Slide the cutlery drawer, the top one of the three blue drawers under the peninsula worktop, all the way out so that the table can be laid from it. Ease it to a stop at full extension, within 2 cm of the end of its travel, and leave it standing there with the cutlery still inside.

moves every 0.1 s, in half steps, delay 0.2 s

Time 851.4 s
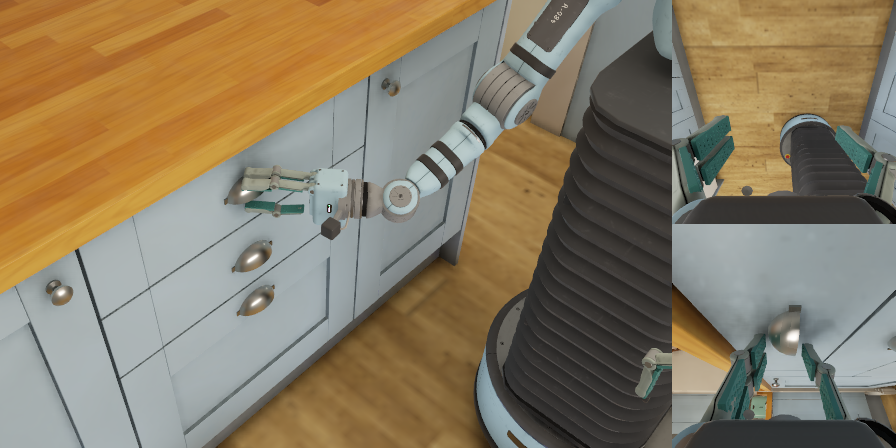C544 R473696468400500505500600500046e572665495 L599665346500600500427500568120e638625388

R500500500500500500462
hold
hold
hold
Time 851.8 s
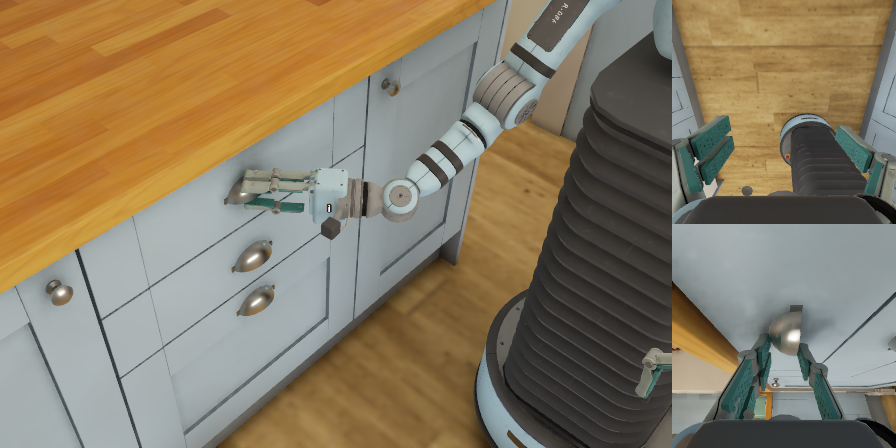C544 R472695468400500505500600500034e572665495 L599665346500600500427500568120e638625388

R504500496
R510500493
R522500482
R533500471
R551500457
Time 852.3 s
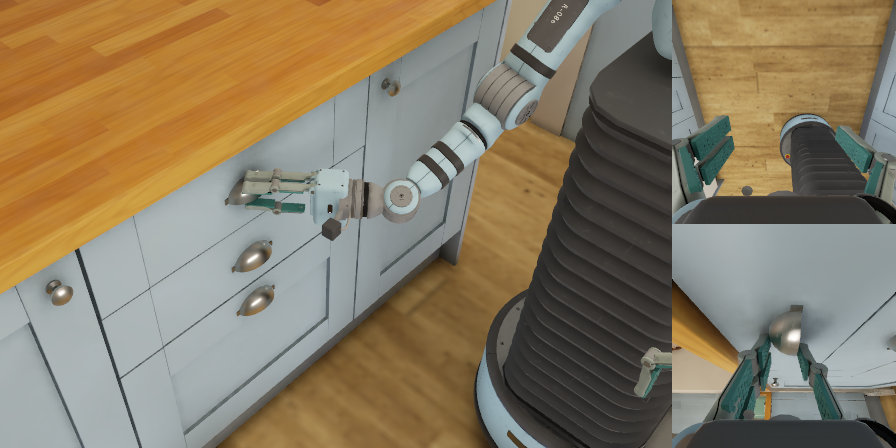C544 R474695467400500506500600501034e573666495 L598665347500600500427500568120e638625388

R561500448
R568500441
R569500439
R561500445
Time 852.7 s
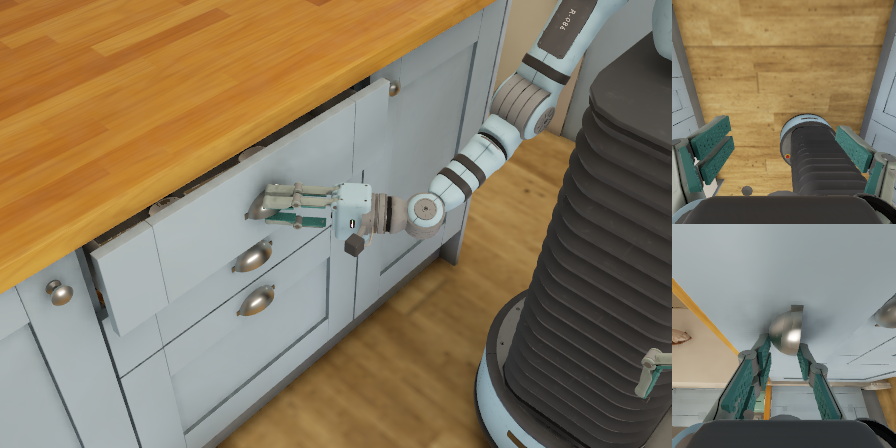C544 R485695456400500506500600502034e581668490 L599665346500600500427500568120e638625388

R551500455
R536500468
R523500481
R512500489
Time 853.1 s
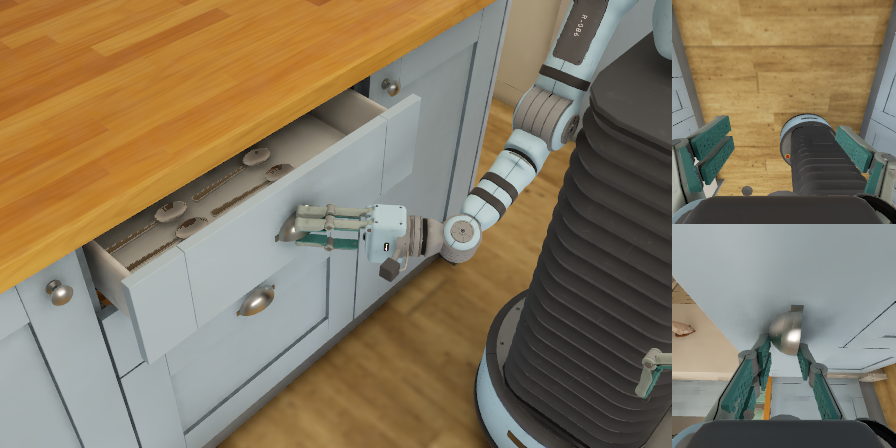C544 R496695446400500505500600502033e588668484 L599665346500600500427500568120e638625388

hold
hold
R501500499
R500500500500500500500
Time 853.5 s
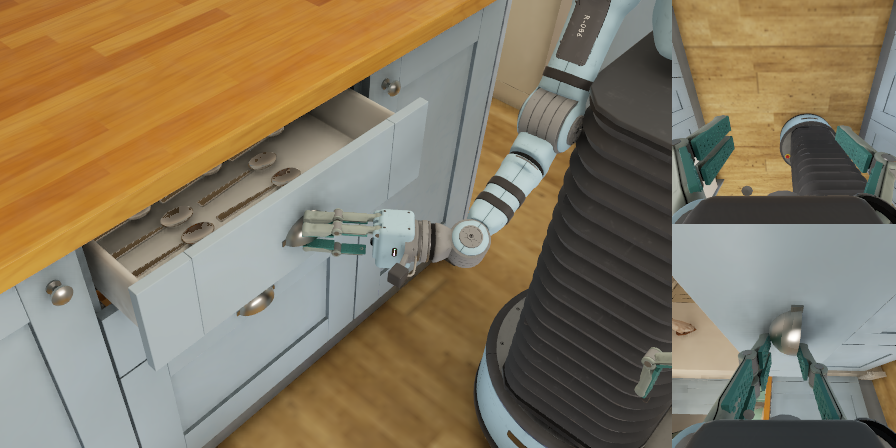C544 R497695445400500505500600502033e588668483 L599665346500600500427500568120e638625388

hold
hold
hold
R500500500500500500500
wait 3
R500500500500500500527
hold
hold
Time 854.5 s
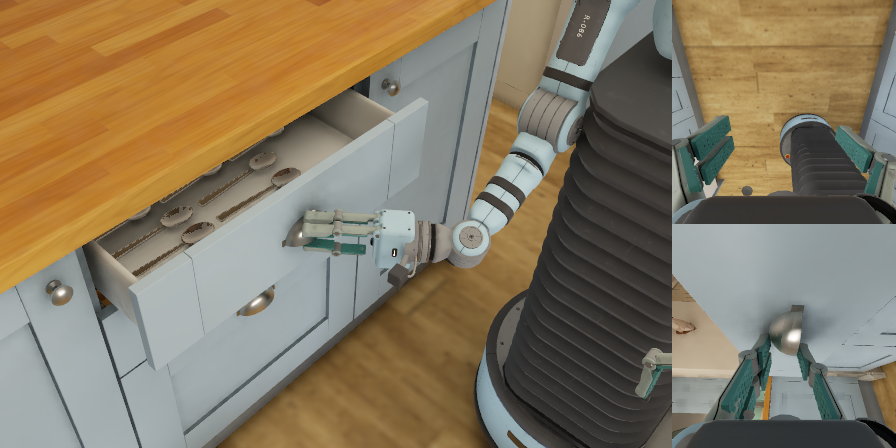C544 R497696445400499505500600503040e588668483 L599665346500600500427500568120e638625388

hold
hold
R510500496496500498500
R524500488493500498500
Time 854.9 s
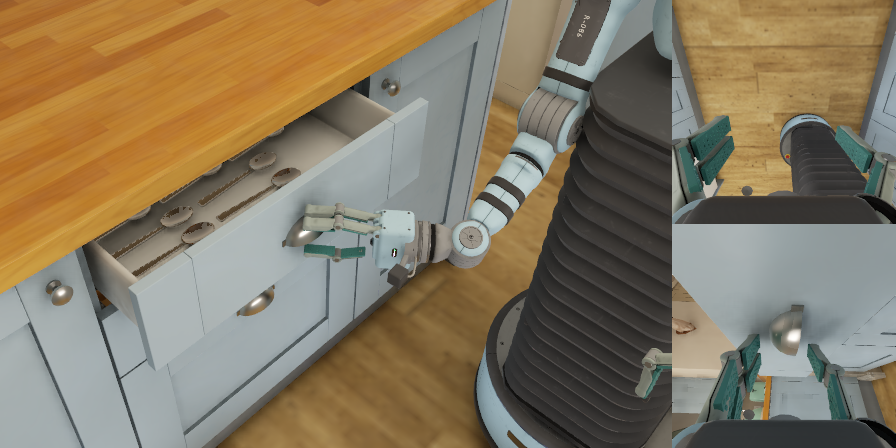C544 R497696445400500505500600503060e588668483 L599665346500600500427500568120e638625388

R530502477499490501500
R528504468506474506500
R515504464514460506500
R501500458520448506500
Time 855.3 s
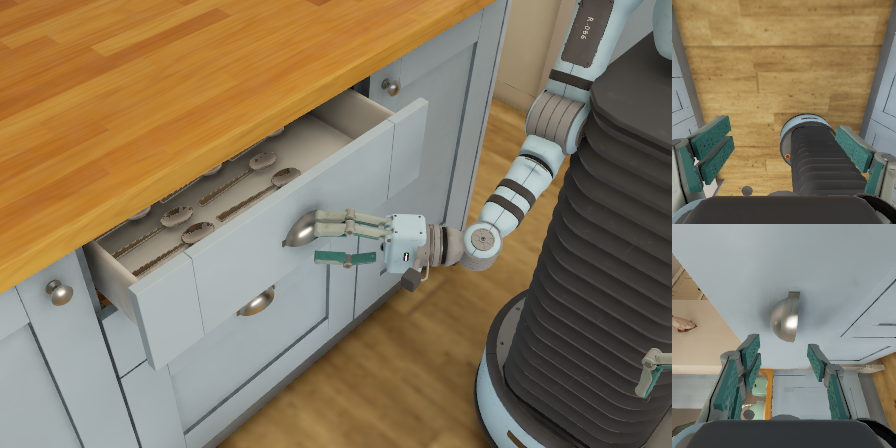C544 R503696440400499497499600502061e593670484 L599665346500600500427500568120e638625388

R494492453527444508500
R490480449534446512500
R487464449538450516500
R483452450541452519500
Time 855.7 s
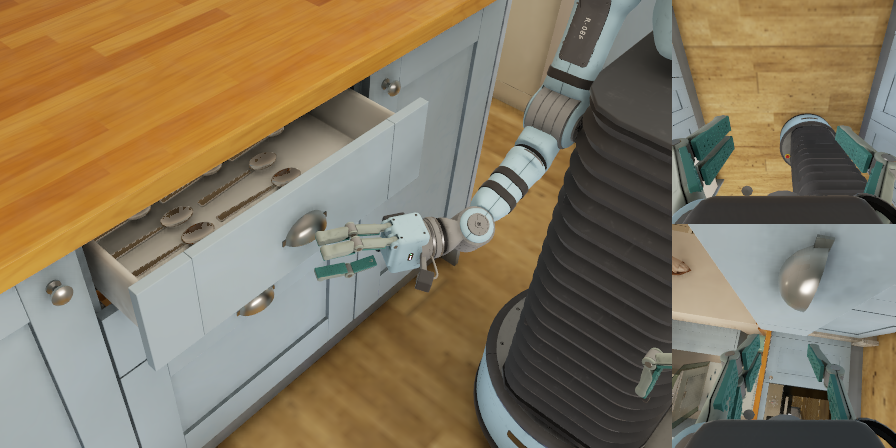C544 R501694429408498460490598519061e592673493 L599665347500600500427500568120e638625388

R477442456543454522500
R474436464543456525500
R472432474546458525500
R471432484549462522500
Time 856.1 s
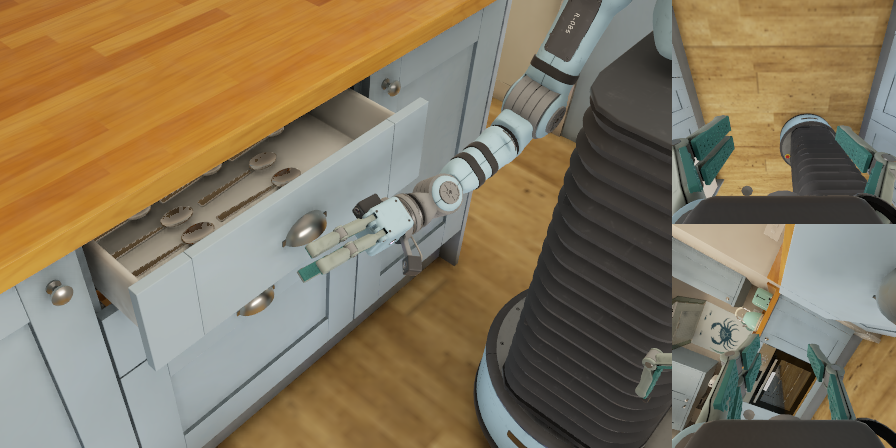C544 R497683420426503433466584541061e582671499 L599665346500600500427500568120e638625388

R468432495550466521500
R469434505552468520500
R468440516555472517500
R467448526559476513500
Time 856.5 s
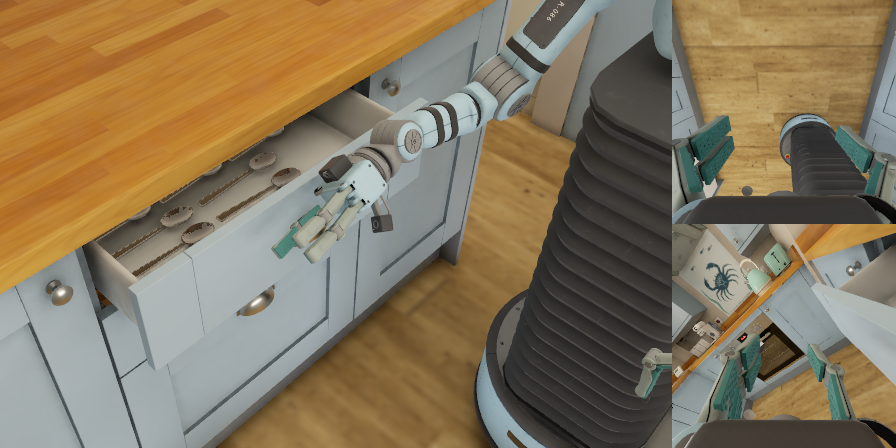C544 R490669418444521420442559557060e568664503 L599665346500600500427500568120e638625388

R467460537562480510500
R468476547561486506500
R466496554562490501500
R463516560565492499500
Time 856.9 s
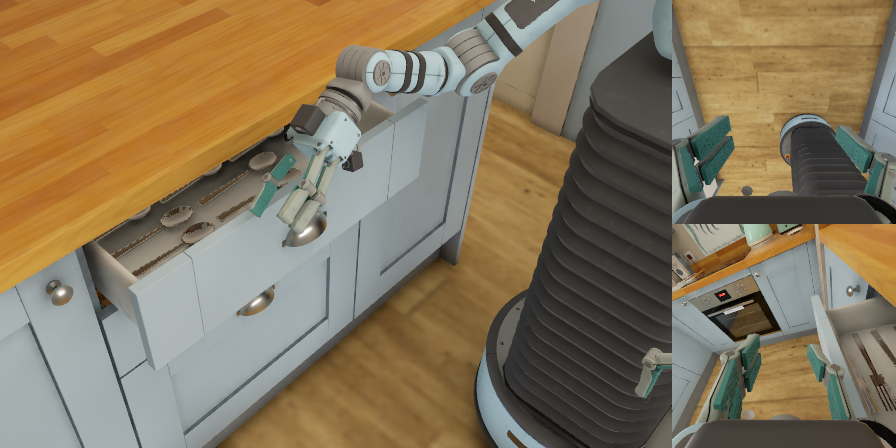C544 R484661426453552429430527566060e555652502 L599665346500600500427500568120e638625388

R466538549555496497500
R471558525538498497500
R479562507521500496500
R486552497510500499460
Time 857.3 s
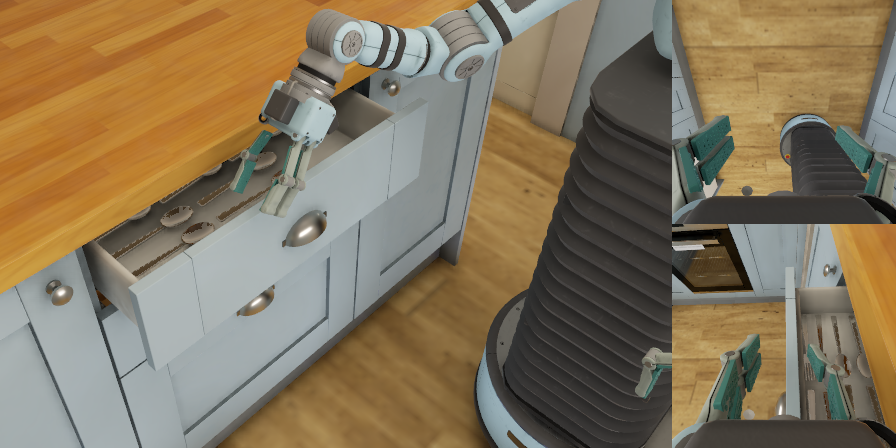C544 R476671436458578453426501568060e549643495 L599665346500600500427500568120e638625388

R494530494503502500460
R499512499501502501460
R500502500500500503460
R500500500500500500476
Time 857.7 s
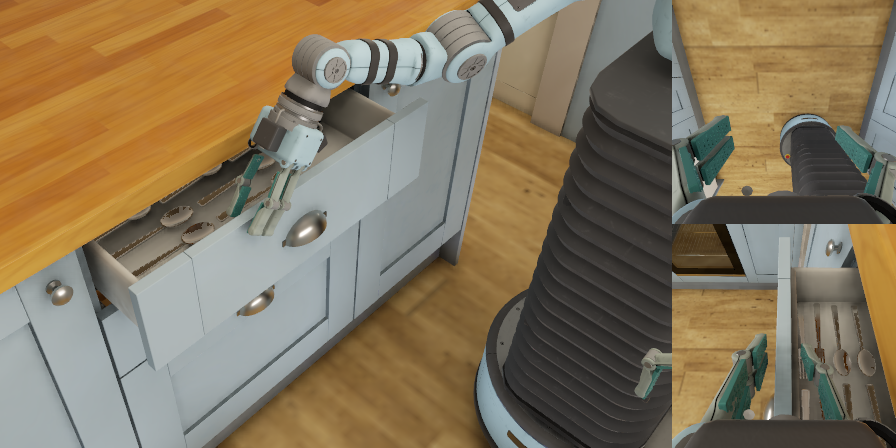C544 R475676435458579455427500568018e549642492 L599665346500600500427500568120e638625388

R500500500500500500500
hold
hold
R501500499
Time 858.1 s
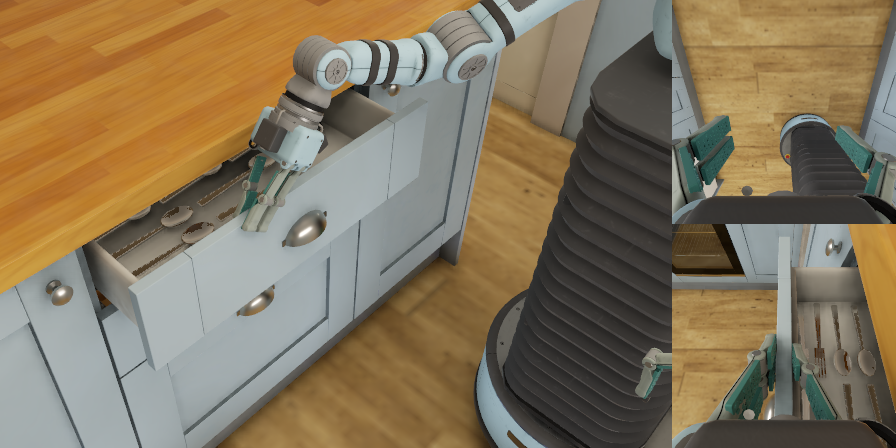C544 R475676435458579455427500568018e549642492 L599665346500600500427500568120e638625388

R510500490
R522500479
R540500464
R558500448
R574500432
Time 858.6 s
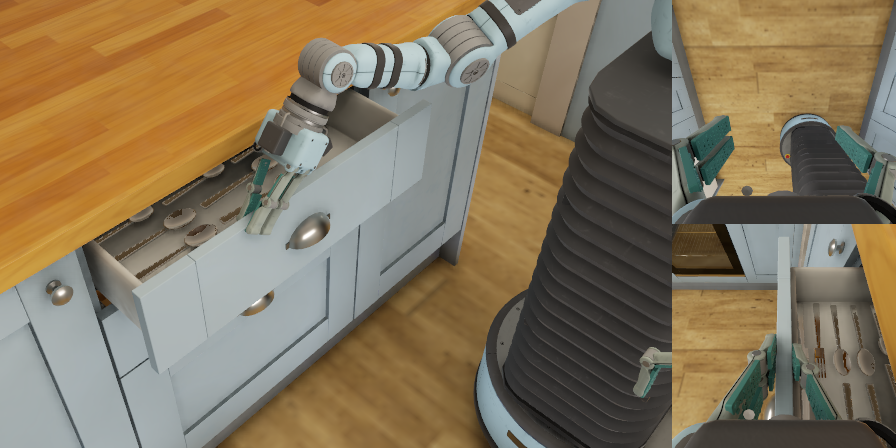C544 R478676432457579456427499569018e552644490 L598665347500600500427500568120e638625388

R587500423
R590500420
R590500420
R584500423
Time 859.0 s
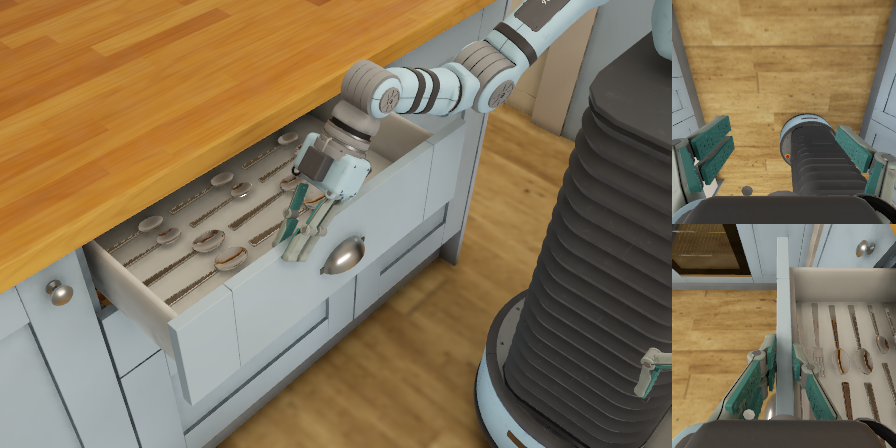C544 R494676417456579457428498569018e562650480 L599665347500600500427500568120e638625388

R580500427
R572500434
R566500439
R558500448
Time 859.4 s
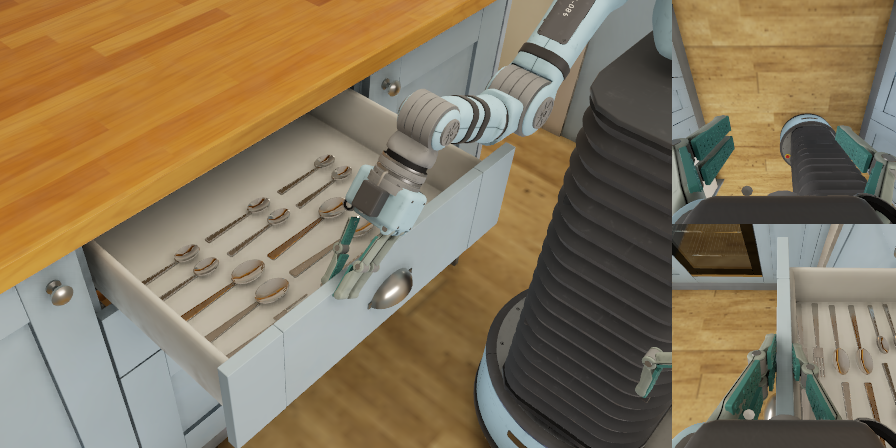C544 R510676402456579457428498569018e573651469 L599665347500600500427500568120e638625388

R549500456
R539500466
R530500471
R522500479
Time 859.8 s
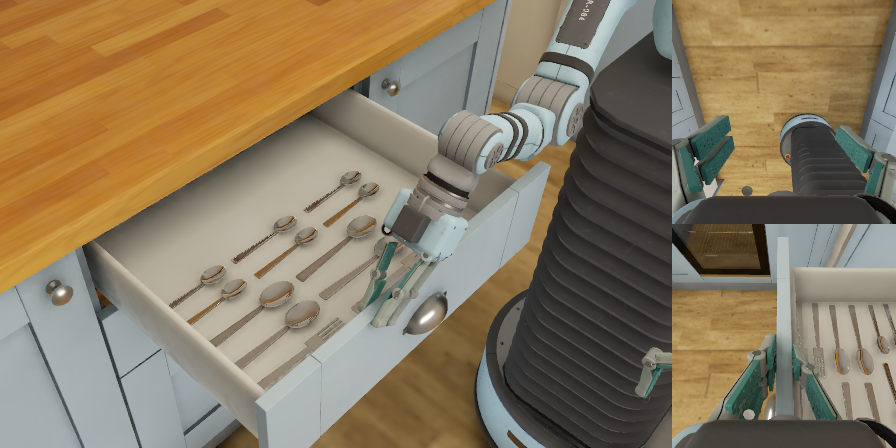C544 R520676393457579456428499569018e580650463 L599665347500600500427500568120e638625388

R516500485
R510500490
hold
hold
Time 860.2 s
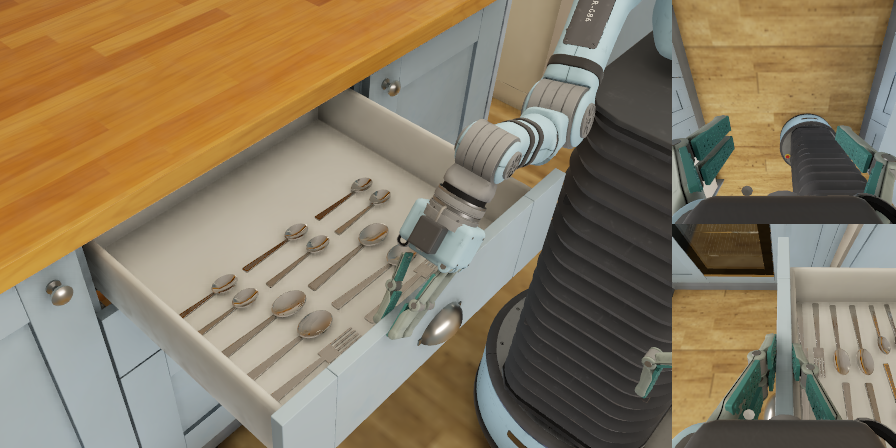C544 R523676390457579456427499569018e582649461 L599665347500600500427500568120e638625388

hold
R503500497
R506500494
R509500492
R510500490
R510500490
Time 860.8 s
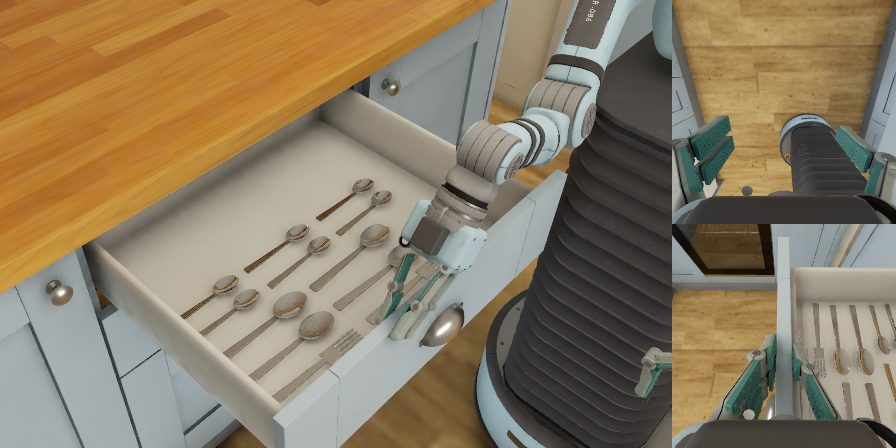C544 R524676389457579456427499569018e583649460 L599665347500600500427500568120e638625388

R509500492
R509500492
R509500492
R510500490
